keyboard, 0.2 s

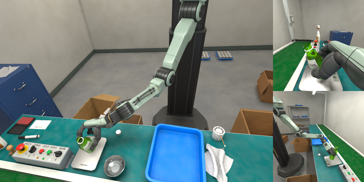R -321 637 430, -44 76 -48, -87 -23 42, 48, tips 21 20 149, 30 86 150, 8 88 150, -14 52 68. Camera 1501, -7 61 79, 99 11 0

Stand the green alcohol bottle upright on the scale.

> a10 r2 s1 k8 e1 l1 x15
